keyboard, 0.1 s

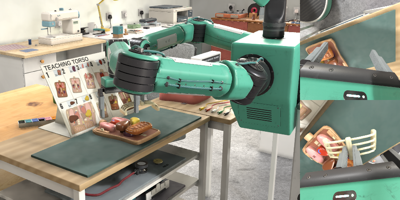R -43 511 1716, 0 100 0, 92 -1 39, 13. L -103 470 1432, 0 100 0, -92 0 -40, 110. Camera 1411, 0 29 96, 100 0 0

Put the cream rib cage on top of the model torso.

R> a20 s13 q6 x3
